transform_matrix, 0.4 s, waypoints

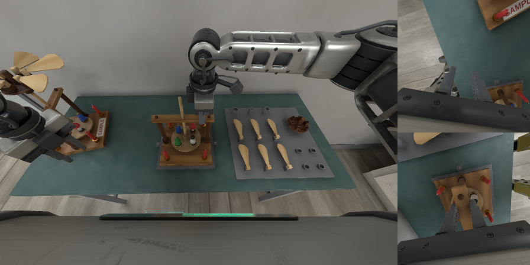R 396 -10 989, -1 1 -100, -100 -3 1, 25. L 270 360 982, 0 0 -100, 89 -46 0, 34. Base. Head 0 57. Camera 110 0 1333, 55 0 -84, 0 -100 0
right matrix: 0.029 -1.000 -0.007 0.396 -1.000 -0.029 0.011 -0.010 -0.011 0.006 -1.000 0.989; gripper: 0.025
left matrix: 0.460 0.888 0.003 0.270 0.888 -0.460 0.000 0.360 0.001 0.003 -1.000 0.982; gripper: 0.034
base: 0.000 0.000 0.000
head: 0.001 0.994

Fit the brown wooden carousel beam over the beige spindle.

right matrix: 0.029 -1.000 -0.005 0.396 -1.000 -0.029 0.010 -0.010 -0.010 0.005 -1.000 0.988; gripper: 0.040
